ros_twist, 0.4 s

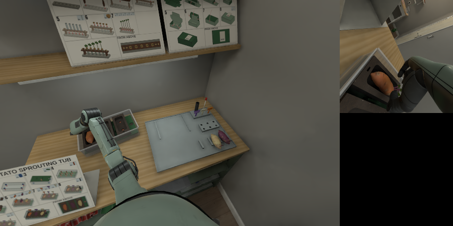R 742 357 115, 50 0 -87, -3 100 -2, 30, tips 22 22 129, 22 91 131, 8 52 90, -13 48 80. Base. Camera 108 -22 798, 68 -19 -71, -27 -96 0

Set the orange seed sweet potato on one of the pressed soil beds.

twist: {linear: {x: -0.001, y: 0.001, z: 0.021}, angular: {x: 0.00, y: 0.00, z: 0.00}}
gripper: {position: 0.030}
thumb: {thumb_x: 0.000, thumb_y: 0.000, thumb_z: 0.000}
index: {index_x: 0.000, index_y: 0.000, index_z: 0.000}
middle: {middle_x: 0.000, middle_y: 0.000, middle_z: 0.000}
ring: {ring_x: 0.000, ring_y: 0.000, ring_z: 0.000}
cmd_vel: {linear: {x: 0.000, y: 0.000}, angular: {z: 0.000}}
